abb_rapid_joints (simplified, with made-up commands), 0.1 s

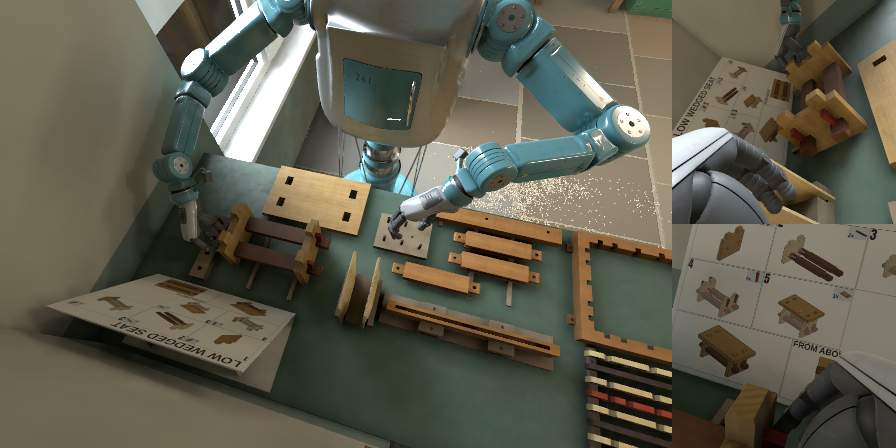R joints 57 49 -57 70 92 -42 13, 605 -289 88, -5 54 -84, 100 2 -4, 13, tips 15 26 125, 15 65 125, 7 43 74. L joints 66 61 -62 122 72 -55 0, 459 174 193, 14 -3 -99, -55 83 -10, 43, tips 15 -18 124, 21 -75 125, 4 -75 125. Torso joints 320. Base. Camera 798 152 860, -40 -19 -90, -34 94 -5
T_ROB_R: MoveAbsJ [57.0,49.2,-56.7,69.9,91.7,-42.1,12.5], v10, fine, tool0;
T_ROB_R: g_MoveTo 13.1;
T_ROB_R: Set_thumb [14.7,25.9,124.5];
T_ROB_R: Set_index [15.2,64.6,125.4];
T_ROB_R: Set_middle [6.6,43.3,73.7];
T_ROB_L: MoveAbsJ [65.7,60.8,-61.8,122.3,72.1,-55.5,0.1], v10, fine, tool0;
T_ROB_L: g_MoveTo 42.5;
T_ROB_L: Set_thumb [14.9,-17.9,124.4];
T_ROB_L: Set_index [21.4,-75.4,125.1];
T_ROB_L: Set_middle [3.7,-75.4,124.9];
Set_torso [319.9];
Set_base [0.0,0.0,0.0];

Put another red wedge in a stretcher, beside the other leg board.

T_ROB_R: MoveAbsJ [58.7,51.2,-55.7,71.4,92.3,-44.9,13.4], v150, fine, tool0;
T_ROB_R: Set_thumb [16.3,26.8,125.0];
T_ROB_R: Set_index [15.3,66.6,125.4];
T_ROB_R: Set_middle [6.6,43.4,73.9];
T_ROB_L: Set_thumb [14.9,-18.0,124.4];
T_ROB_L: Set_index [21.4,-74.7,125.1];
T_ROB_L: Set_middle [3.7,-74.7,124.8];
